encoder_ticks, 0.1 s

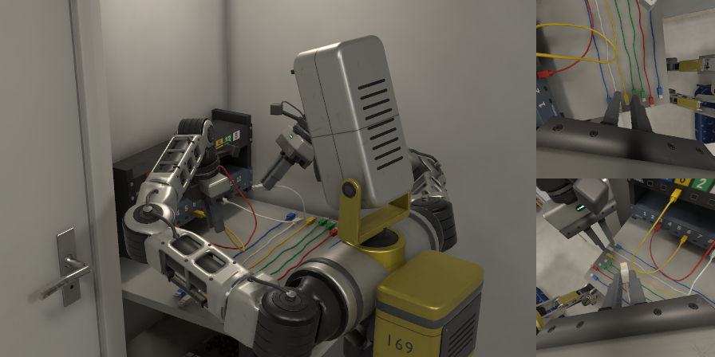R joints 75 62 -36 117 101 -89 3, 420 -199 229, 39 51 -77, 80 -61 0, 13. L joints 100 1 -76 66 101 -98 -39, 460 -76 162, -5 -19 -98, -96 29 -1, 18. Torso joints 323. Base. Camera -525 983 832, 58 -73 -37, -78 -63 0
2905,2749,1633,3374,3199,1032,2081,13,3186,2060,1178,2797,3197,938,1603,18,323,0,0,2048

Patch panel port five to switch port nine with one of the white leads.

2944,2724,1594,3358,3086,1018,2223,0,3133,2144,1161,2866,3160,988,1685,18,323,0,0,2048
